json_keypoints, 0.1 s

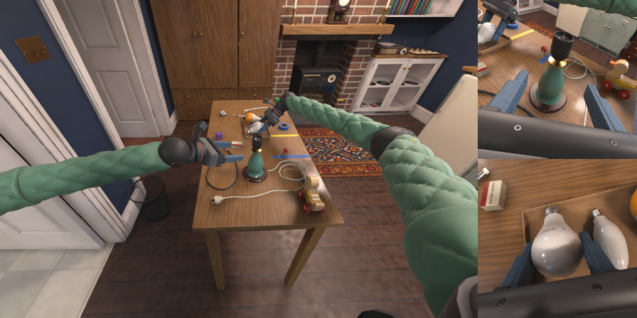R 998 -328 37, 11 66 -74, 99 -16 0, 59. L 667 -120 168, 29 -89 -34, -95 -31 0, 77. Camera 147 -21 580, 74 -17 -65, -22 -97 0
{"right": {"points": [984.8, -408.1, 125.6, 959.0, -322.3, 36.6, 1036.6, -334.6, 36.9]}, "left": {"points": [632.3, -13.1, 209.3, 620.7, -135.2, 168.1, 713.0, -105.6, 168.4]}}

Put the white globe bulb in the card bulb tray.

{"right": {"points": [983.8, -413.1, 117.7, 961.0, -328.1, 28.4, 1032.7, -339.5, 28.7]}, "left": {"points": [632.4, -12.9, 209.2, 620.8, -135.1, 168.0, 713.1, -105.4, 168.3]}}
